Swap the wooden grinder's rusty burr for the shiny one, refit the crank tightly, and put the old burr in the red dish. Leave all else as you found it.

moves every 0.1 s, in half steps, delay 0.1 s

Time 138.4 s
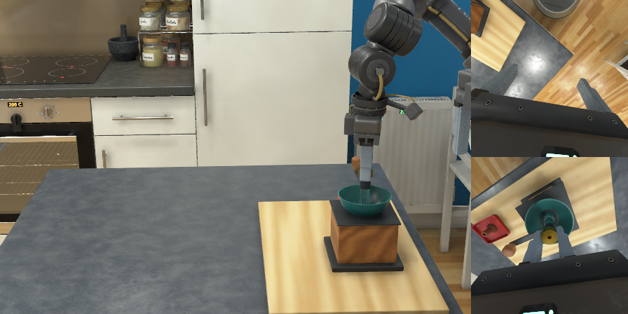C520 R558633586500600500477500403026e580540641 L586594497500600500543500410110e657515482

hold
hold
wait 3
R500500500500534500500
R500500500500570500500
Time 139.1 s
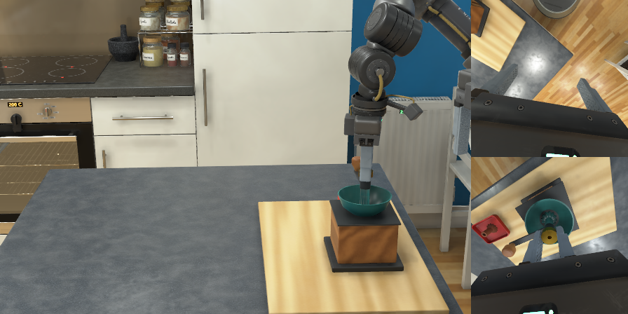C520 R558633586500600500475500403026e580540641 L586594498500600500543500410110e657515482

R500500500500598500500
R500500500500614500500
R500500500499624498500e495506504
R501500502497624500500
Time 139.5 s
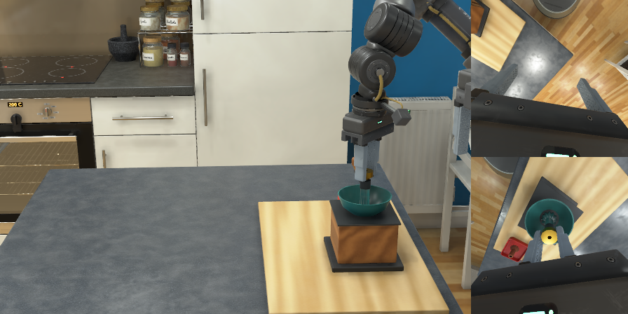C520 R558633586500600500424500435026e580540641 L586594498500600500543500410110e657515482

R501500502497624500500
R501500502499622498500e498506504
R501500502500624500500
R501500502500624500500
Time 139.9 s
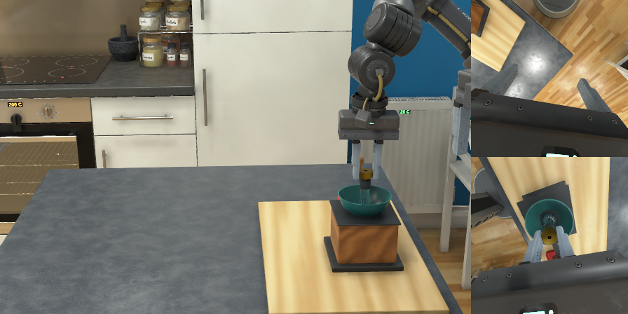C520 R558633586500600500404500529026e579541641 L586594497500600500543500410110e657515482

R501500502497624500500
R501500502497624500500e496508505
R503500500499622498500
R503500500499622498500
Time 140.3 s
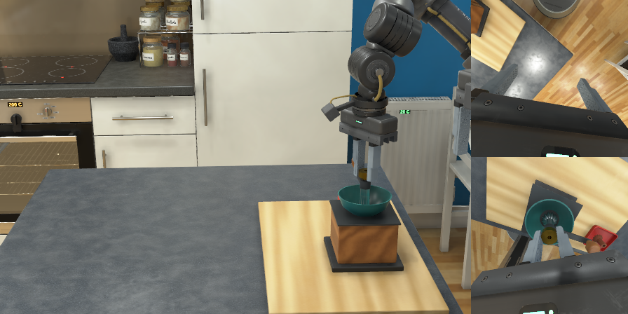C520 R558633586500600500462500592026e579541642 L586594497500600500543500410110e657515482

R503500500497624500500e498508504
R502500499497626500500
R502500499497624500500
R502500499497622500500e498506504
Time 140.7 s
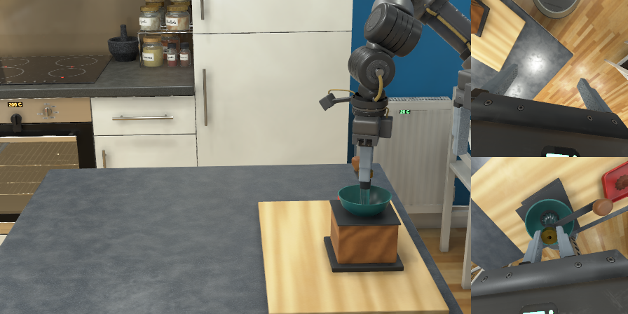C520 R558633586500600500548500588026e579541641 L586594498500600500543500410110e657515482

R502500499497622500500
R502500499497624500500
R502502499497624500500e498508507
R502502499498622501500
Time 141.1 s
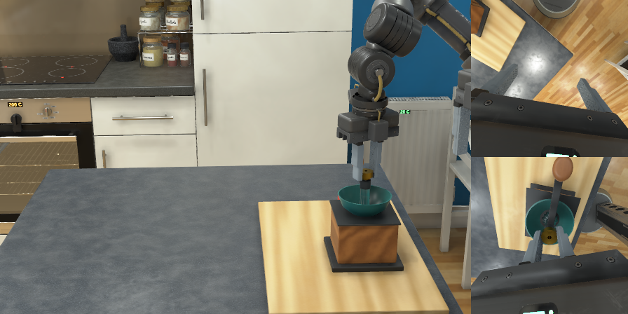C520 R558633586500600500598500519026e578542642 L586594498500600500543500410110e657516482

R500502500498624501500
R500502500497622500500e496506505
R500500500498610501500
R500500500498590501500
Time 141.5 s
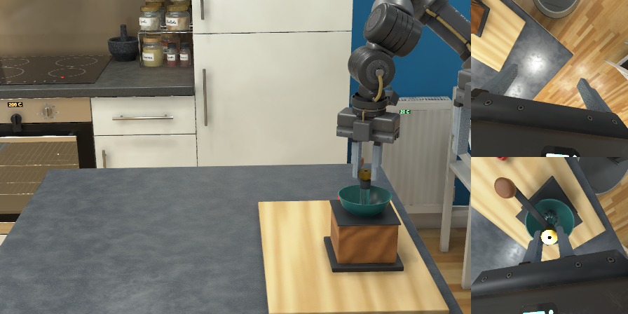C520 R558633586500600500584500445026e578543642 L586594498500600500543500410110e657515482

R500500500498554501500
R500500500498522501500
hold
hold
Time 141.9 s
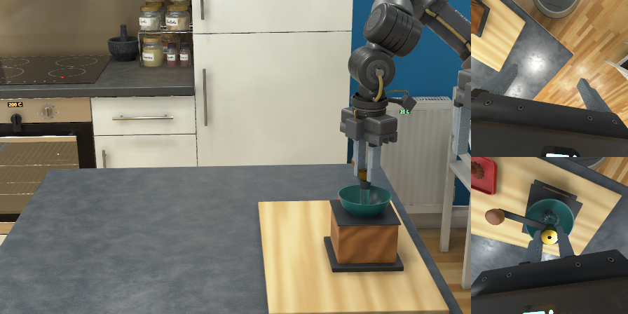C520 R558633586500600500553500415026e578543642 L586594498500600500543500410110e657515482

R500502500500500500511
hold
hold
R500500500
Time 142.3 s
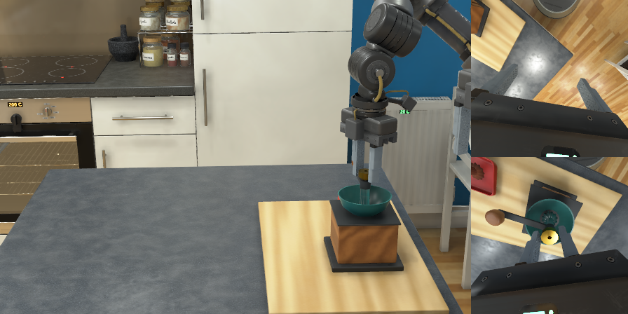C520 R558633586500600500553500415037e578543642 L586594498500600500543500410110e657515482

R500498500498492501500
R502498499500456500500e501504504
R502500499500414500500
R500500500501388502500
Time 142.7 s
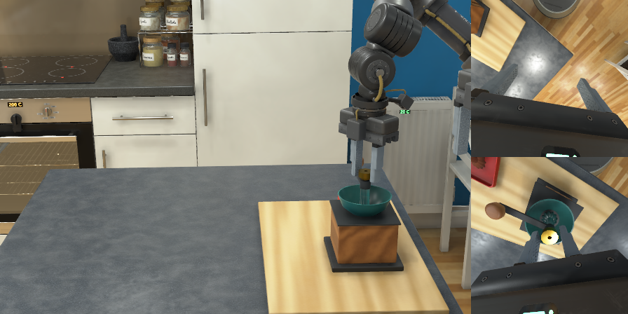C520 R558633586500600500570500428037e578543642 L586594498500600500543500410110e657515482

R500498500501380502500
R500498500501376502500e499500498
R502498499500376500500
R500500500502376499500
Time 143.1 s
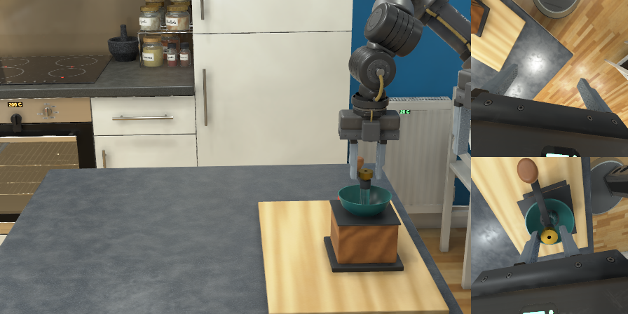C520 R558633586500600499599500517037e578543643 L586594498500600500543500410110e657515482

R500500500503374500500
R500500500501376502500e500500500
R502500499500376500500
R502500499500378500500
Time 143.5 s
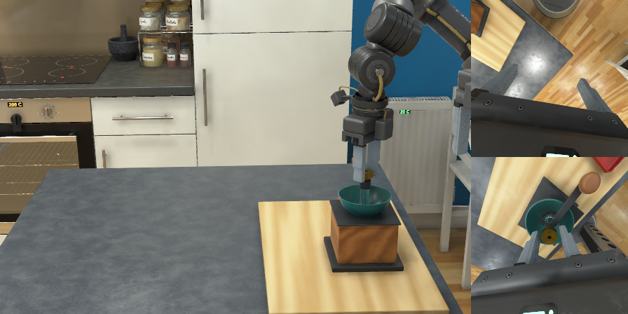C520 R558633586500600500558500582037e579542642 L586594497500600500543500410110e657515482

R500500500501376502500
R500500500501376502500e500500500
R500500500500376500500
R500500500500376500500
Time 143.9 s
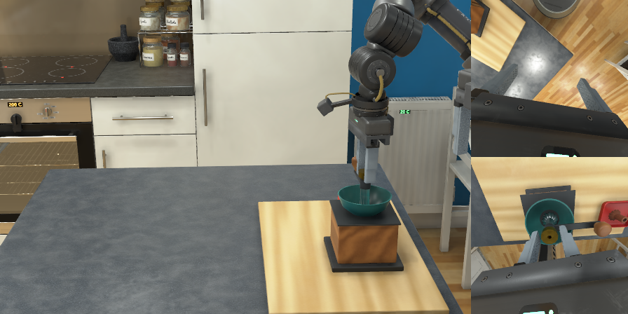C520 R558633586500600500462500593037e579542642 L586594497500600500543500410110e657516482

R500500500500376500500
R500498500501376502500e500498497
R500498500501376502500
R502500499501376502500
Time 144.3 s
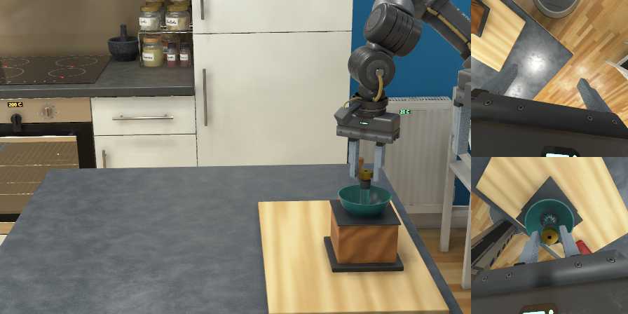C520 R558633586500600500404500530037e579541641 L586594498500600500543500410110e657515482

R500500500500376500500
R500498500502376499500e500500500
R500500500503376500500
R500500500501376502500
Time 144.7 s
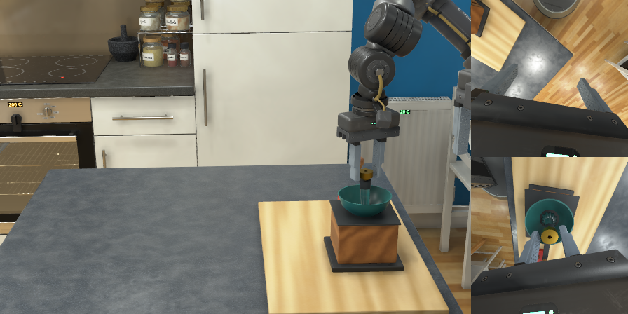C520 R558633586500600500411500454037e580540641 L586594498500600500543500410110e657515482

R500500500500380500500
R502500499500402500500
R502500499500432500463
R500500500500464500500e497504502
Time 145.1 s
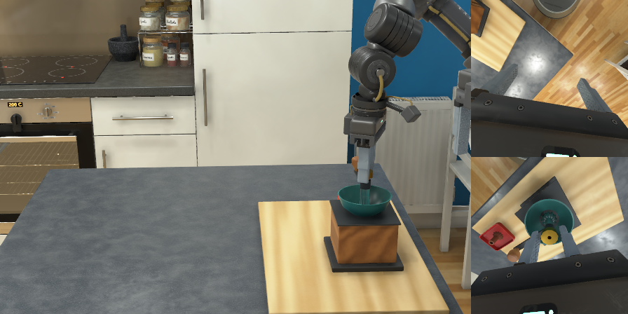C520 R558633586500600500473500404037e580539641 L586594498500600500543500410110e657516482

hold
R500500500
R500500500500506500500
R500500500500534500500
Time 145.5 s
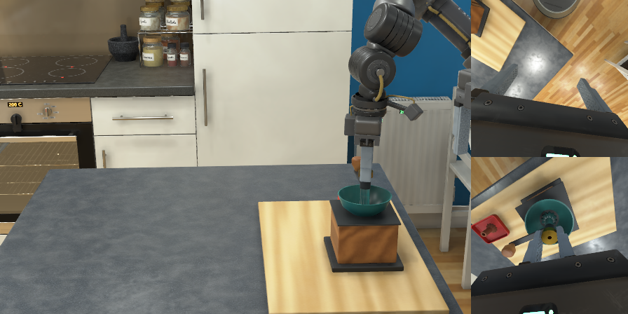C520 R558633586500600500477500403026e580540641 L586594498500600500543500410110e657515482

R500500500500570500500
R500500500500598500500
R500500500499614498500e497506502
R500500500499622498500
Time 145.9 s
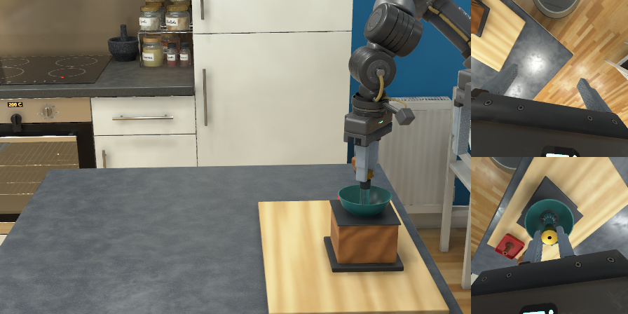C520 R558633586500600500432500427026e580540641 L586594498500600500543500410110e657515482

R500500500499624498500
R500500500499624498500
R501500502497624500500e498508507
R501500502498624501500
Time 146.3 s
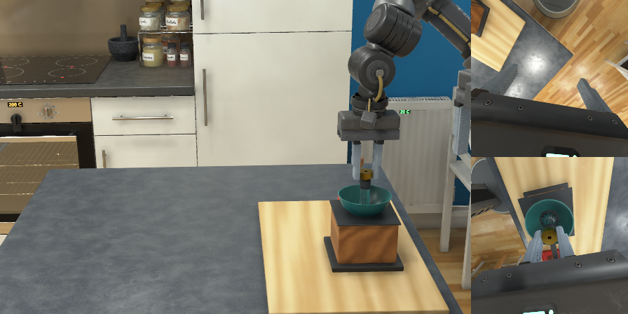C520 R558633586500600500400500507026e580540641 L586594497500600500543500410110e657516482

R501500502499624498500
R503500500499624498500e496506505
R503500500498624501500
R503500500497624500500
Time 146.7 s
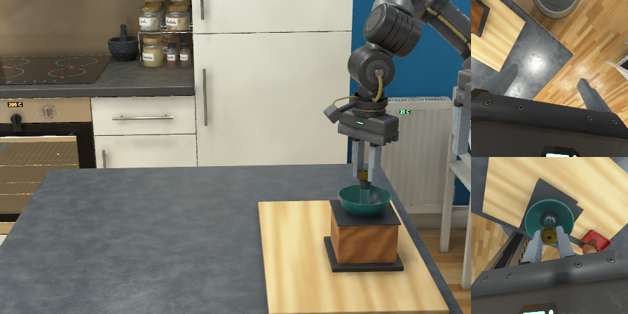C520 R558633586500600500442500582026e579541641 L586594497500600500543500410110e657515482

R503500500497624500500e498506504
R503500500499624498500
R503500500499624498500
R502500499497624500500e498506504
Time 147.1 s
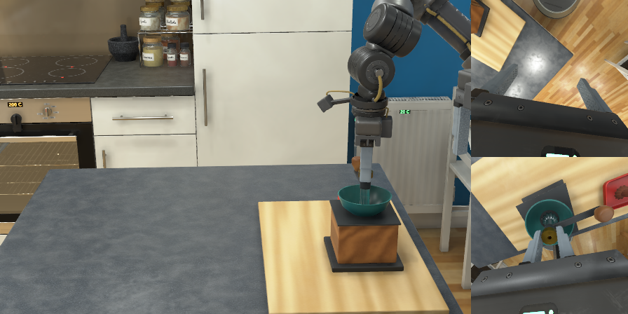C520 R558633586500600500538500593026e579541641 L586594498500600500543500410110e657515482

R502500499497624500500
R502500499497624500500
R502500499497622500500e498508507
R502500499498622501500
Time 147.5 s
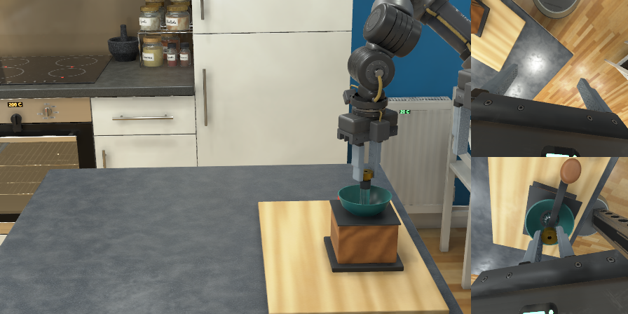C520 R558633586500600500592500540026e578542642 L586594498500600500543500410110e657515482

R502500499498622501500
R502500499498624501500e498506504
R502500499498622501500
R502500499498610501500
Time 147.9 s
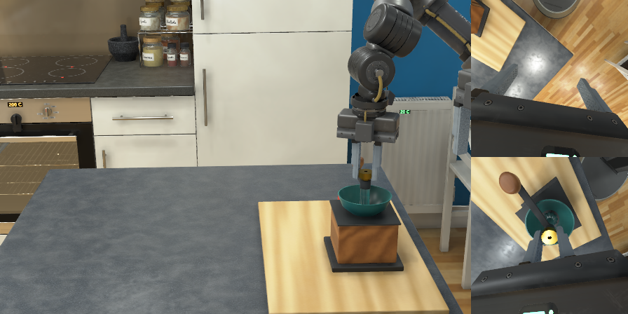C520 R558633586500600501589500454026e578543642 L586594498500600500543500410110e657516482

R500500497498588501500
R499500498498554501500
hold
hold
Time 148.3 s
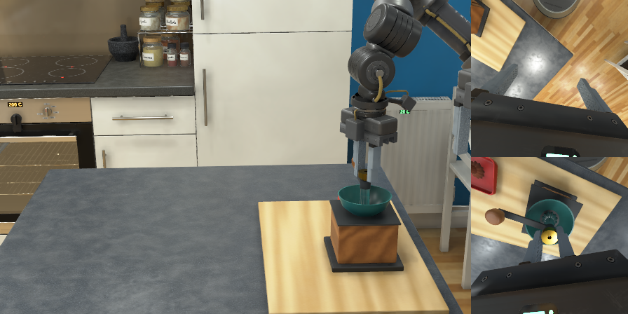C520 R558633586500600500554500416026e578543642 L586594498500600500543500410110e657516482

hold
R500500500498500501511
hold
hold
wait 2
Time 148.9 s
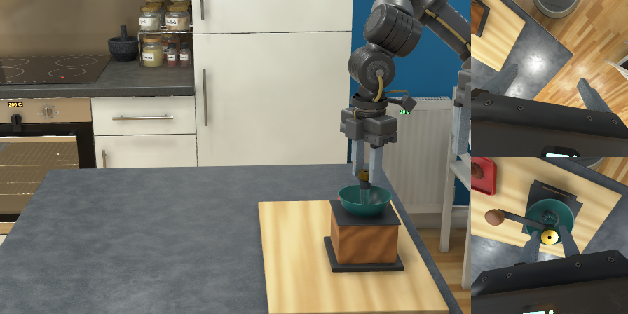C520 R558633586500600500553500415037e578543642 L586594498500600500543500410110e657516482

hold
R502500499500476500500
R500500497500434500500e497502500
R500498500501398502500
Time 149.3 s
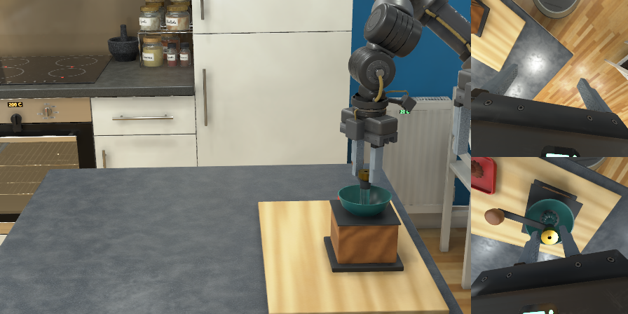C520 R558633586500600500564500423037e578543642 L586594498500600500543500410110e657516482

R500498500501384502500
R500498500501378502500e500500500
R500500500502376499500
R500500500502376499500
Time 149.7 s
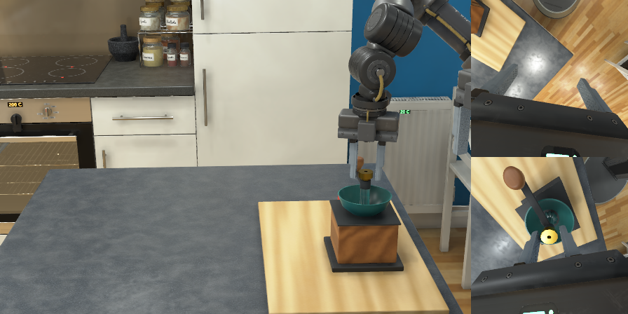C520 R558633586500600500600500496037e578543642 L586594498500600500543500410110e657515482

R500500500501378502500
R500498500501378502500e501500502
R502498499500376500500
R502500499500376500500
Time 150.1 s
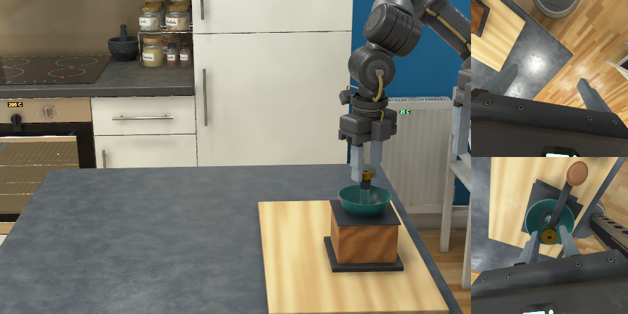C520 R558633586500600500575500567037e578542642 L586594498500600500543500410110e657516482

R500500500501376502500
R500500500501376502500
R500500500500378500500e498500501
R500500500500376500500
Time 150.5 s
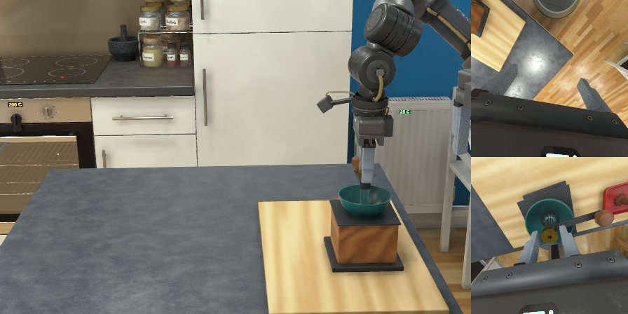C520 R558633586500600500484500599037e579541642 L586594498500600500543500410110e657515482

R500500500500376500500
R501500502501376502500e502500499
R500500500501374502500
R502500499501376502500
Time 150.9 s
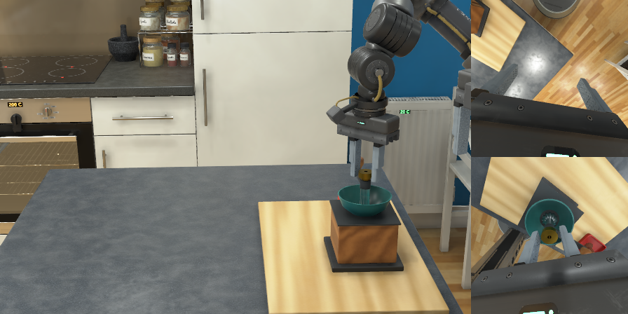C520 R558633586500600500413500550037e579541641 L586594498500600500543500410110e657515482

R500498500500376500500
R500498500500378500500e500500500
R500500500500378500500
R500500500501376502500
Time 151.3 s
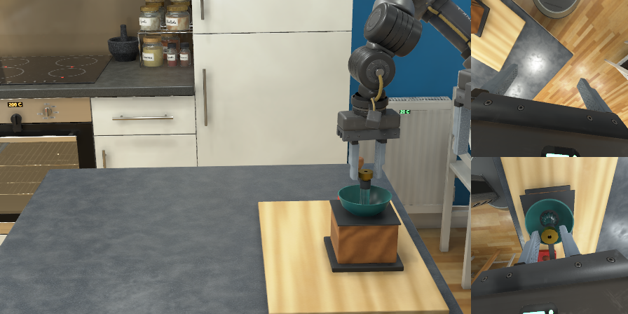C520 R558633586500600500407500464037e579540641 L586594498500600500543500410110e657515482

R500500500501376502500e502500499
R502500499503390500500
R502500499502416499500
R500498500500448500463
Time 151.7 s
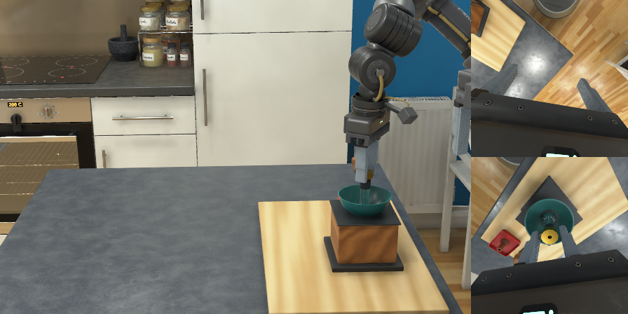C520 R558633586500600500463500407037e580540641 L586594498500600500543500410110e657515482

R500500500500476500500
hold
hold
R500500500500520500500
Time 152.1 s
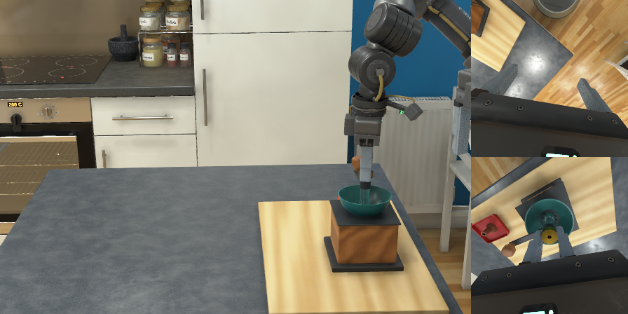C520 R558633586500600500478500402026e580540641 L586594498500600500543500410110e657515482

R500500500500552500500
R500500500500584500500
R500500500500606500500e495506504
R500500500499618498500
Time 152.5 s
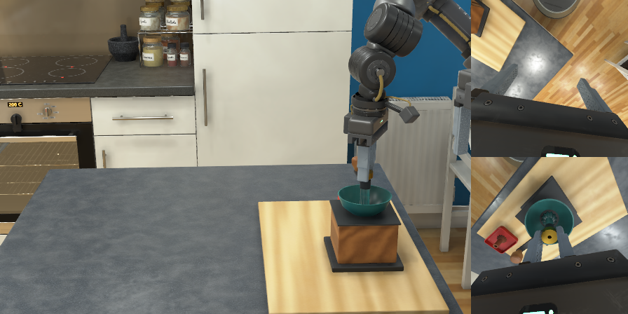C520 R558633586500600500447500415026e580539641 L586594498500600500543500410110e657515482

R500500500497624500500
R500500500497624500500
R500500500498624501500
R500500500500622500500e495506504
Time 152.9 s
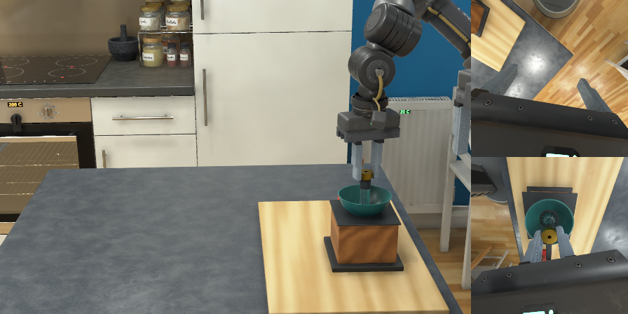C520 R558633586500600500400500496026e580540641 L586594497500600500543500410110e657515482

R500500500497624500500
R502500499498624501500
R502500499498624501500
R502500499499624498500e496506505
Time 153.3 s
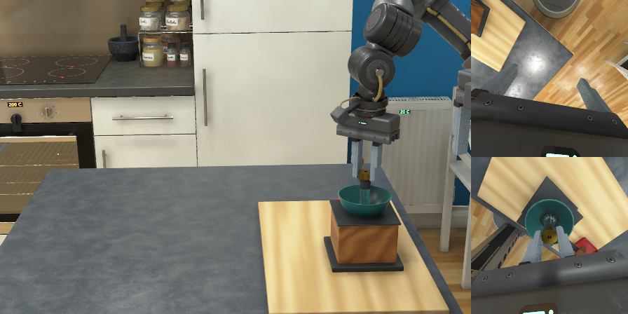C520 R558633586500600500434500575026e579541641 L586594498500600500543500410110e657515482

R502500499499624498500
R502500499497624500500
R502500499497624500500
R502500499497624500500e498508507
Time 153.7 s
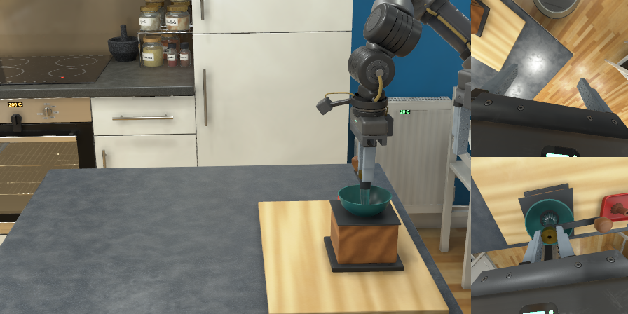C520 R558633586500600500516500599026e579541641 L586594498500600500543500410110e657515482

R502502499497624500500
R502502499497624500500
R502502499497624500500
R502502499498624501500e496508505
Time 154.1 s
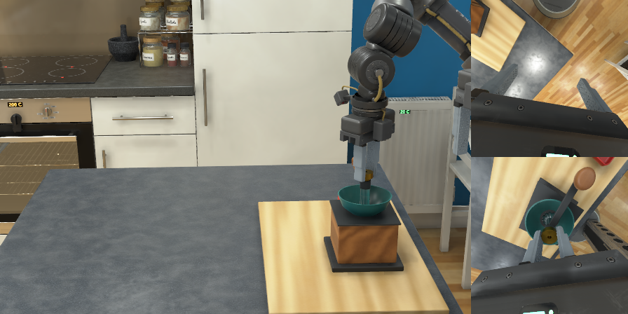C520 R558633586500600500580499559026e578542642 L586594498500600500543500410110e657515482

R502502499498624501500
R502502499498622501500
R502502499498624501500
R502502499498618501500e496506505
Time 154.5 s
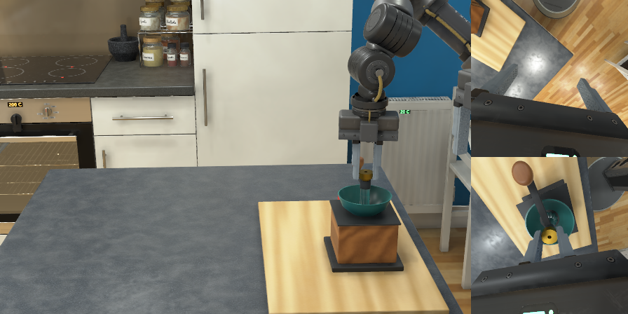C520 R558633586500600500594500465026e578542642 L586594498500600500543500410110e657516482

R502502499498602501500
R500500500498572501500
R500500500498536501500
hold
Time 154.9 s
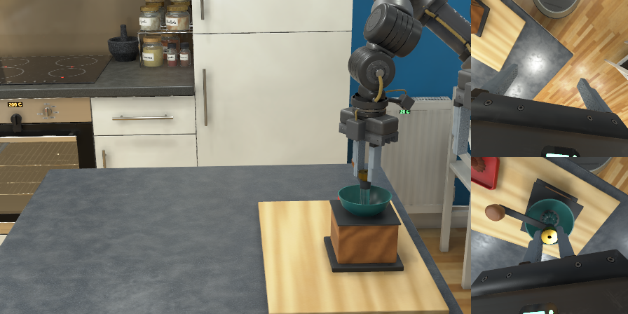C520 R558633586500600500554500416026e578543642 L586594498500600500543500410110e657515482

hold
R500500500498500501511
hold
hold
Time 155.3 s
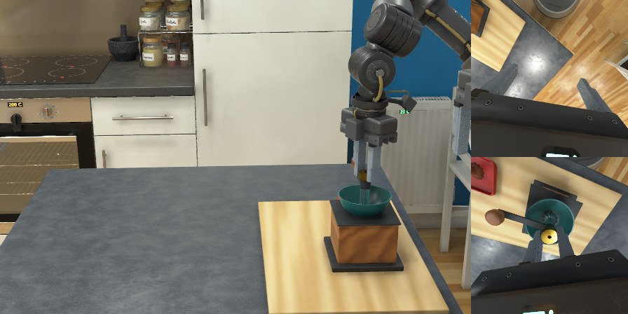C520 R558633586500600500553500415036e578543642 L586594498500600500543500410110e657515482

hold
R502500499500492500500
R502500499500454500500
R500500500500414500500
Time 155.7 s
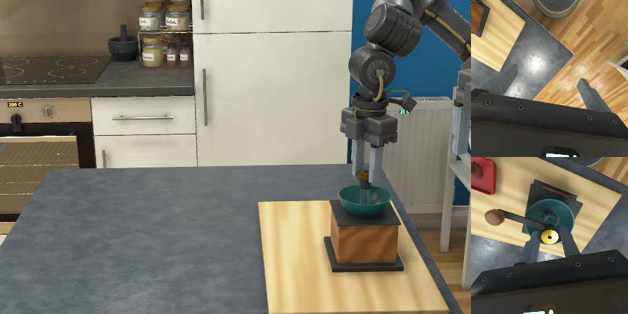C520 R558633586500600500558500418037e578543642 L586594498500600500543500410110e657515482

R500500500501388502500e499500498
R500500500501380502500
R500500500503378500500
R500500500503376500500e500500497
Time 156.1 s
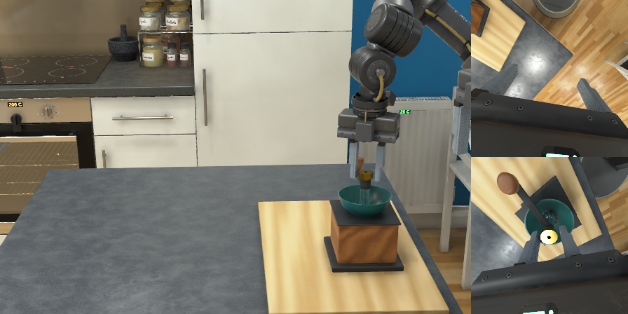C520 R558633586500600500596500473037e578543643 L586594498500600500543500410110e657515482

R500500500500376500500
R500500500500376500500
R500498500501378502500
R502500499501378502500
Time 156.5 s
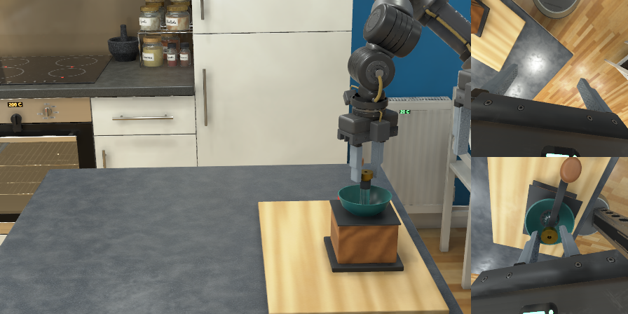C520 R558633586500600500575500567037e579542642 L586594498500600500543500410110e657516482

R502500499500376500500e499500498
R500500500500376500500
R500500500501376502500
R500500500501376502500e500500497
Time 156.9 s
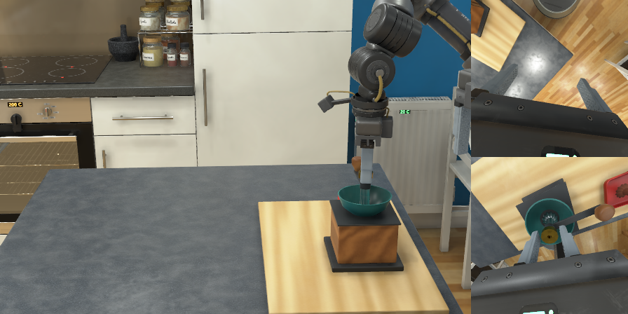C520 R558633586500600500506500600037e579542642 L586594497500600500543500410110e657515482

R500498500501376502500
R500500500500376500500
R500500500502374499500
R500500500503374500500e499498498
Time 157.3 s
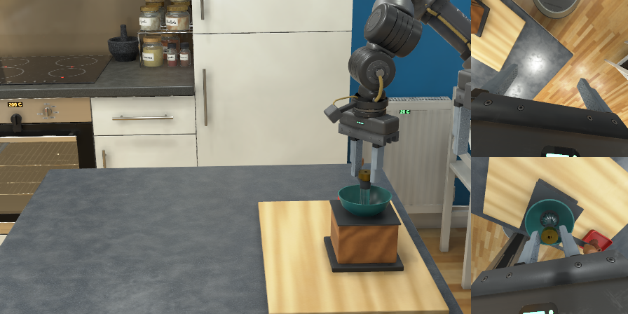C520 R558633586500600500419500559037e579541641 L586594498500600500543500410110e657516482

R502498499501378502500
R502500499500378500500
R500500500500376500500
R500500500500376500500e501500502
